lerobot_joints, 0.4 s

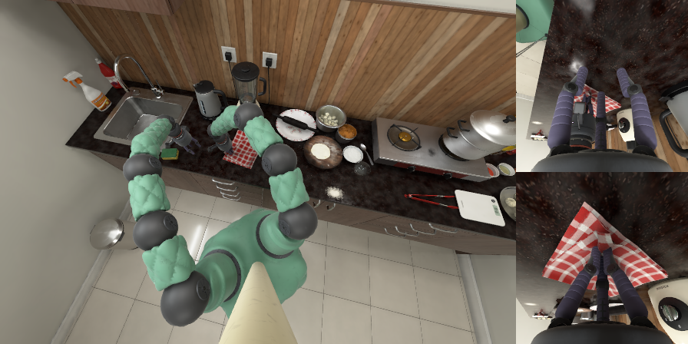R joints 2 62 16 69 -47 46 107, 604 -195 25, -4 -20 -98, 95 31 -10, 6. L joints -9 76 3 47 -9 58 -57, 692 -11 113, -4 -20 -98, 94 31 -10, 50. Torso joints 388. Camera 29 -33 976, 35 -22 -91, -54 -84 0
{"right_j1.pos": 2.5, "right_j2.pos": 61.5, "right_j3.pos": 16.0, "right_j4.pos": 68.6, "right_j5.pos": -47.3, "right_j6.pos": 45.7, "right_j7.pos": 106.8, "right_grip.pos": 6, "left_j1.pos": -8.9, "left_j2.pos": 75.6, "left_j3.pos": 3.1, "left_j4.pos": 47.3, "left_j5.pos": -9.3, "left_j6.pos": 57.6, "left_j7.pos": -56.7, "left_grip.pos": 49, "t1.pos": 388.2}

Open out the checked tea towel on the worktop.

{"right_j1.pos": 2.3, "right_j2.pos": 58.2, "right_j3.pos": 16.0, "right_j4.pos": 70.9, "right_j5.pos": -46.4, "right_j6.pos": 46.4, "right_j7.pos": 105.7, "right_grip.pos": 5, "left_j1.pos": -9.0, "left_j2.pos": 75.6, "left_j3.pos": 3.1, "left_j4.pos": 47.4, "left_j5.pos": -9.3, "left_j6.pos": 57.6, "left_j7.pos": -56.7, "left_grip.pos": 49, "t1.pos": 388.2}
